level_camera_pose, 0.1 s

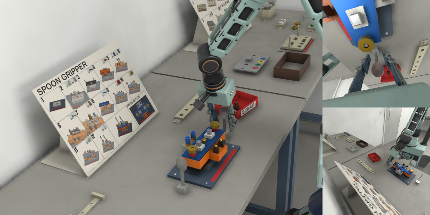R 141 759 1242, 17 94 30, -87 0 49, 44. Base. Camera 814, -4 48 87, 100 8 0
R535690561517594530413500549044 B500500500

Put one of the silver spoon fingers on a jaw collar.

R535691561517594529414500551045
